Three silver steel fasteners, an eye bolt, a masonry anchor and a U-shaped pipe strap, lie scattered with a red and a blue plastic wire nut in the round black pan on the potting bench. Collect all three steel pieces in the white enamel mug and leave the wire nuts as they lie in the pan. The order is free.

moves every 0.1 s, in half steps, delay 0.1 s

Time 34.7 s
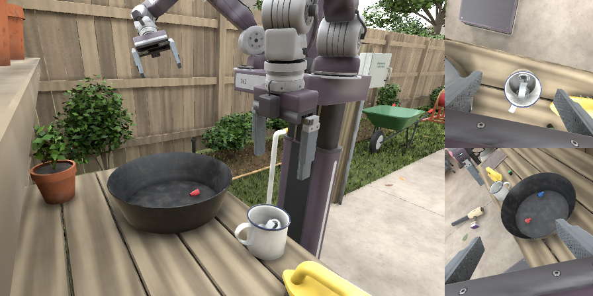C520 R451513460536564432407527476110e480435513 L533550369510598515556507417110e552438397

hold
L504498504502500498500
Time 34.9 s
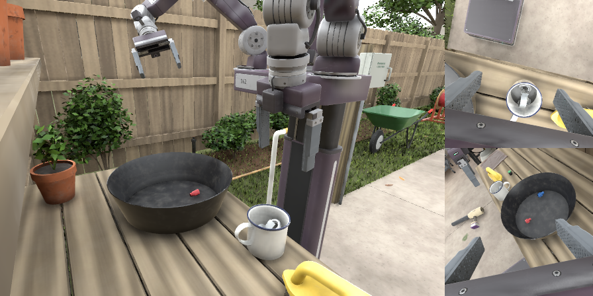C520 R451513460536564432407527476110e480435513 L534549371512598518557508418110e552438397

hold
hold
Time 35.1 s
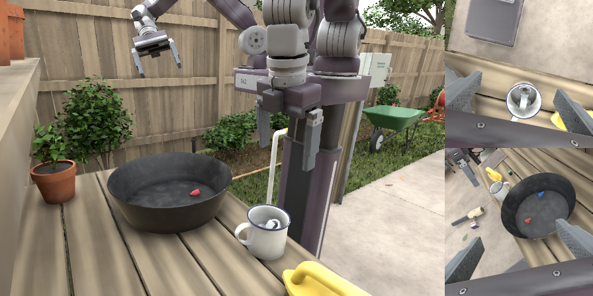C520 R451513460536564432407527476110e480435513 L534549370512598518556508418110e552438397

hold
hold
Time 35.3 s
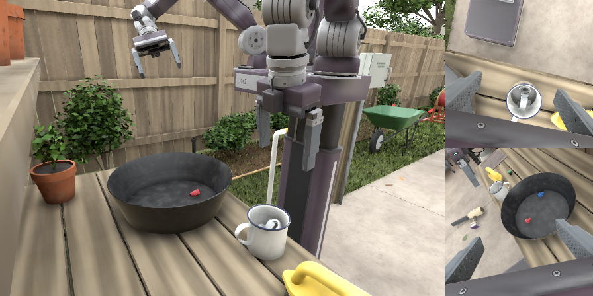C520 R451513460536564432407527476110e480435513 L534549370513598518556508418110e552438397

hold
hold
